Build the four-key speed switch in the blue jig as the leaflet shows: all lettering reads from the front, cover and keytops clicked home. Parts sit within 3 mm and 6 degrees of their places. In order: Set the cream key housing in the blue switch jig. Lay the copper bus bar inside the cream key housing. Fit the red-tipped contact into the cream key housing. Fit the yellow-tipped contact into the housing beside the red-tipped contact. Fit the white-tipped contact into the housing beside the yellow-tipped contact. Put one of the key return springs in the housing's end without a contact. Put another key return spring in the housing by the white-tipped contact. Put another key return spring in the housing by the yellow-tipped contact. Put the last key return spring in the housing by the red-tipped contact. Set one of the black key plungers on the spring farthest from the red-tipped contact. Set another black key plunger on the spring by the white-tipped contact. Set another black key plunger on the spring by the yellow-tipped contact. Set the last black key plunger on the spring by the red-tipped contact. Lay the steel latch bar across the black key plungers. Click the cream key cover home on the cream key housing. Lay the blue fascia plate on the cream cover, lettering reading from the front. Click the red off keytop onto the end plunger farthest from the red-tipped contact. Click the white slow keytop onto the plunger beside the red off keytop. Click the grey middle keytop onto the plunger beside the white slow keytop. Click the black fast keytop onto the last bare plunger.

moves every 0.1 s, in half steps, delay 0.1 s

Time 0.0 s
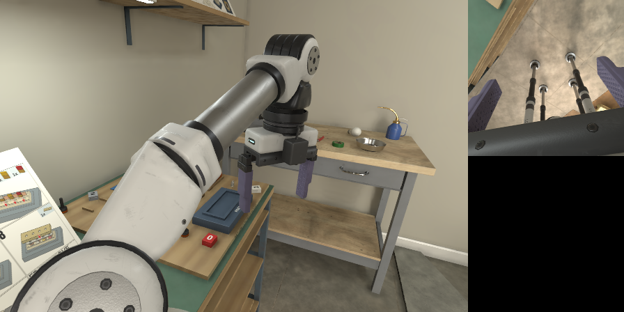C521 R519560352500600501588500547110e476546287

hold
R500498500
R500490500e500490500
R500480500e500480500
R500470500e500470500
R500464500e500464500
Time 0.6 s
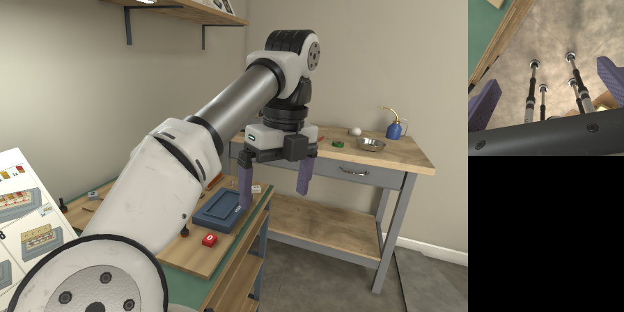C521 R519557352500600501588500547110e476543287

R500454500e502456501
R500446500e504452502
R500450500e502454501
R500452500e502456501
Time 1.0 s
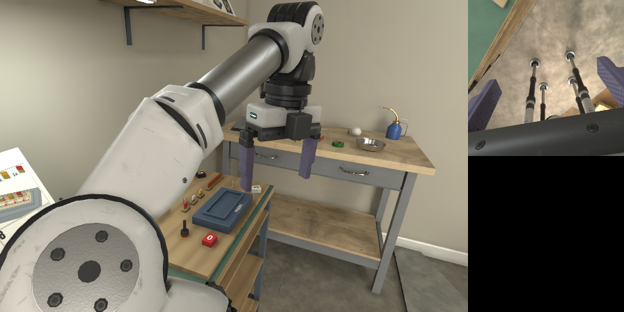C521 R519548352500600501588500547110e477534287

R500458500e500458500
R500458500e500458500
R500462500e498458499
R500458500e500456500
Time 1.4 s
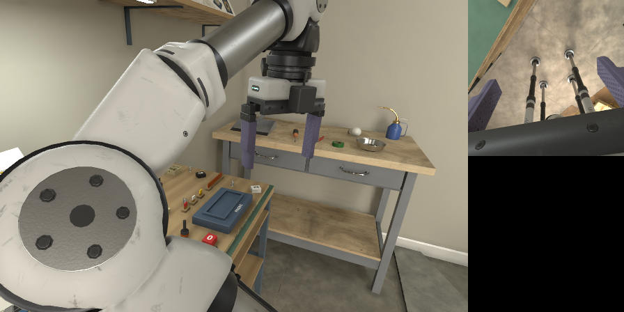C521 R519539352500600501588500547110e476525287

R500458500e500456500
R500454500e500456500
R500456500e500456500
R500456500e500456500
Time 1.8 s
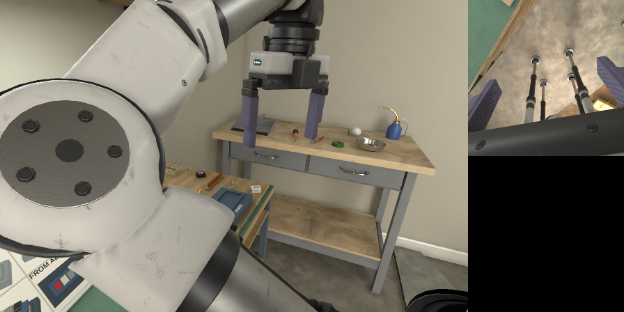C521 R519531352499600501588500547110e476518287

R500458500e500456500
R500456500e500456500
R500458500e500456500
R500456500e500456500
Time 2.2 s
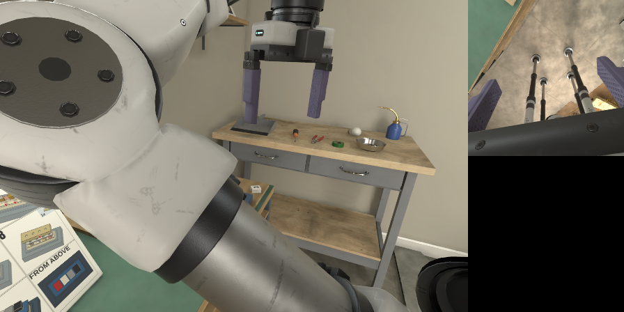C521 R519522352499600501588500547110e477509287

R500456500e500456500
R500456500e499456502
R500454500e500454500
R500454500e500454500
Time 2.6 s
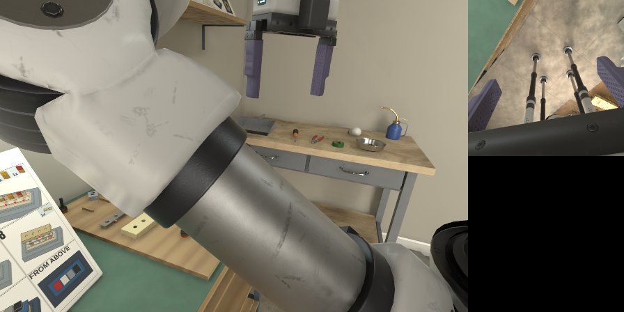C521 R519512352500600501588500547110e476498287

R500456500e500456500
R500458500e500458500
R500460500e500458500
R500460500e498458499
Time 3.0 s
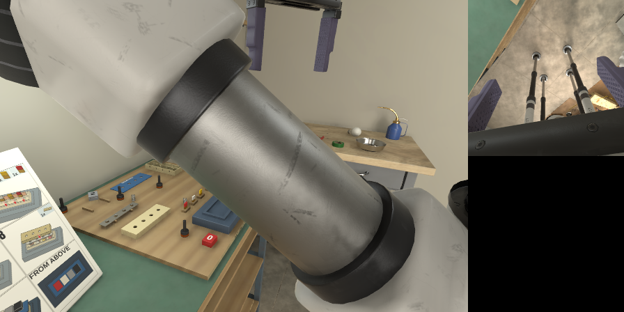C521 R519503352500600501588500547110e476489287

R500466500e496460498
R500474500e496466498
R500484500e498478499
hold
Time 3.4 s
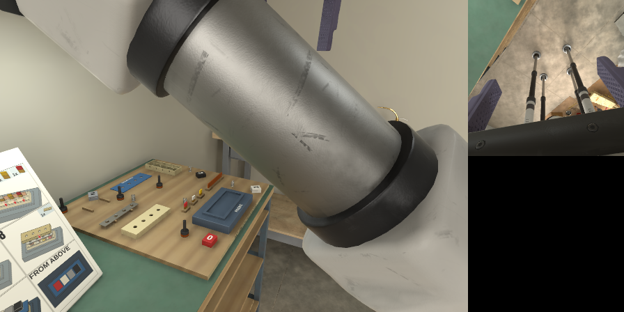C521 R519497352499600501588500547110e476483287

hold
hold
B501499501
R500498500 B502496503
B504492507
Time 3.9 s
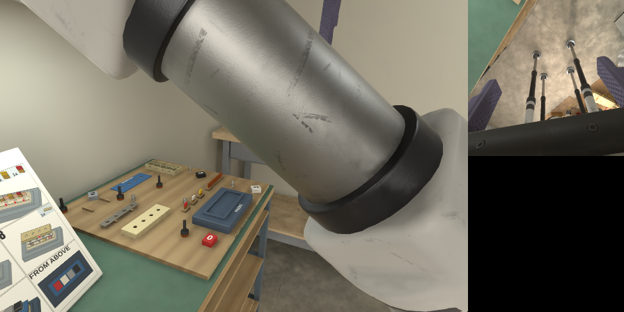C521 R519497352500600501588500547110e476483287

B506488511
B508483515
B510479519
B512476522
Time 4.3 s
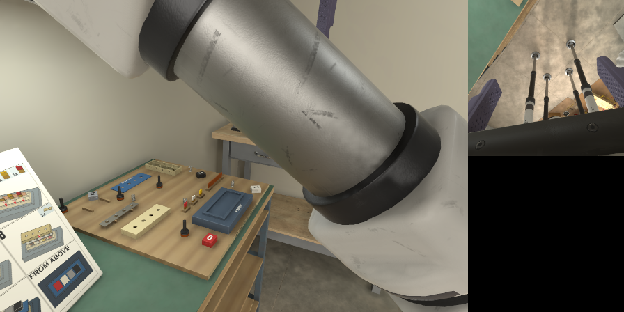C521 R518496355500600501587500550110e478483289

B514473525
B515469528
B517466532
B519463534
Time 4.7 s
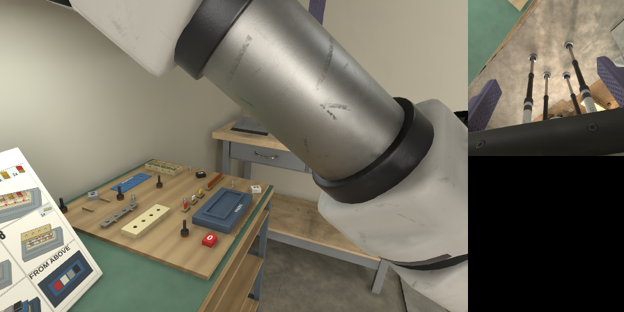C521 R517496360500600501583500555110e480483291

B520461536
B521459538
B522457540
B523455541
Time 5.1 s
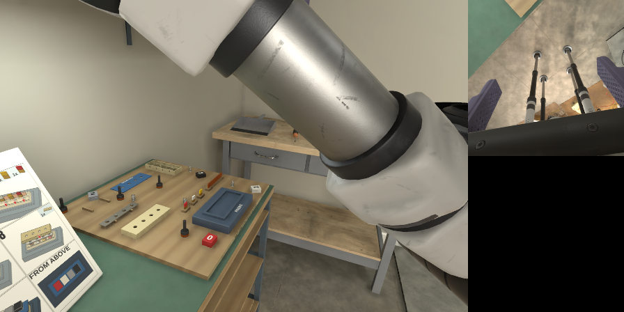C521 R513496369499600501577500564110e485483297

B524454542
B525454543
B525453543
B524453543
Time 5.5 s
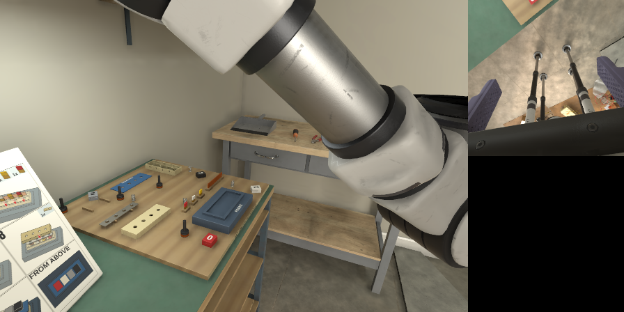C521 R508496378499600501568500573110e488483303

B524454543
B524455543
B523455541
B522456540
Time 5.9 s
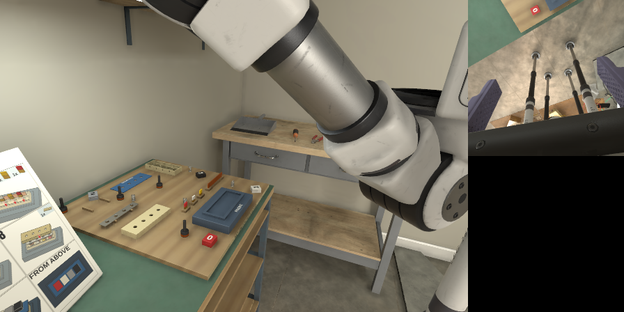C521 R502496386499600501559500581110e491483309

B521458538
B520461536
B519464534
B518466532
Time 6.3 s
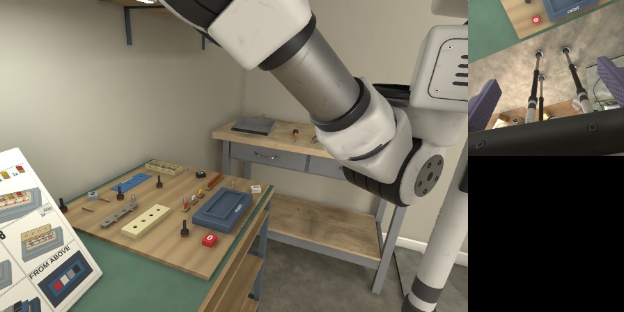C521 R496496393499600500550500586110e493483315

B516469529
B514472525
B512476522
B510479519
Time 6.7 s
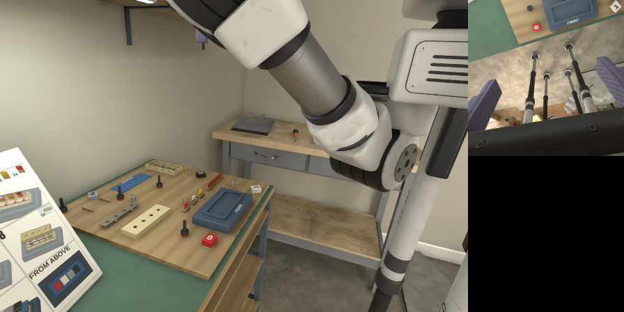C521 R491496397499600500543500590110e494483319

B508483515
B506487511
B504492508
hold
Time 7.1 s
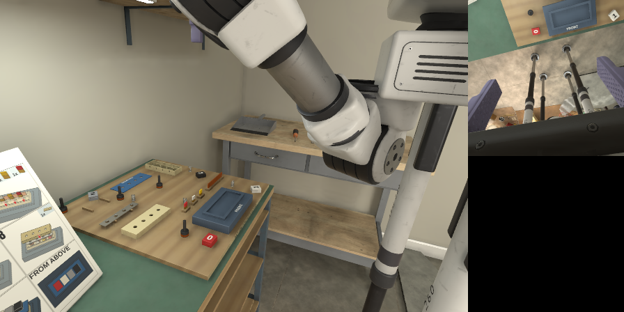C521 R488496400499600500540500592110e495483321

hold
hold
hold
hold
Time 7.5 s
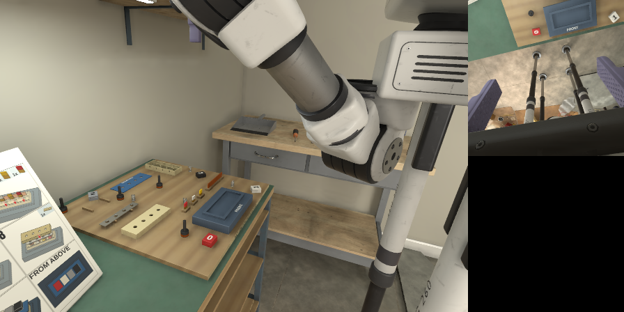C521 R488496399499600500539500592110e495483321

E496503
E478516
E454533
E436546
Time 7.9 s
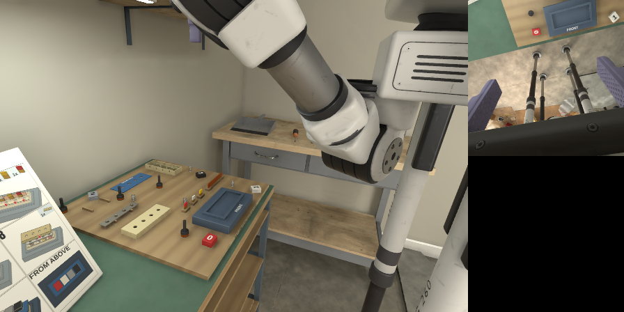C521 R488496399499600500539500592110e495483321

E440543
hold
hold
hold
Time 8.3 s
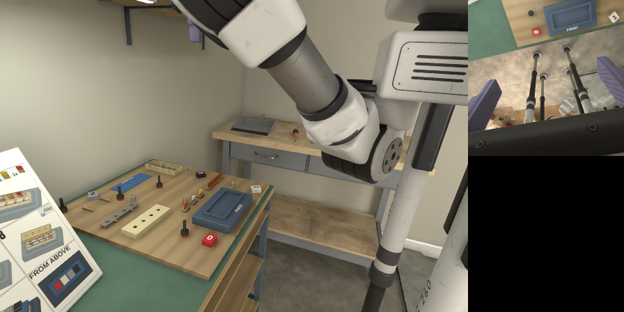C521 R488496399499600500539500592110e495483321

hold
hold
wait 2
R492510512500500500460
R484522528
